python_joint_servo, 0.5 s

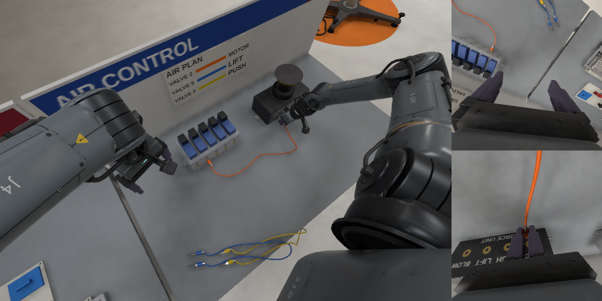R joints 1 81 -54 75 -17 0 100, 313 -674 55, 32 -10 -94, 31 95 0, 13. L joints 127 -12 -127 88 -45 37 -167, 455 -86 396, 0 0 -100, 0 100 0, 94. Torso joints 604. Base. Camera 197 -50 896, 26 -35 -90, -80 -59 0
right.servo_j([0.016, 1.416, -0.941, 1.316, -0.294, -0.008, 1.743])
right.gripper.move(0.013)
left.servo_j([2.211, -0.203, -2.215, 1.540, -0.793, 0.646, -2.917])
left.gripper.move(0.094)
torso.move(0.604)
base.move(0.000, 0.000, 0.000)

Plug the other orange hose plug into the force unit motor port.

right.servo_j([0.030, 1.406, -0.935, 1.303, -0.313, -0.009, 1.734])
right.gripper.move(0.000)
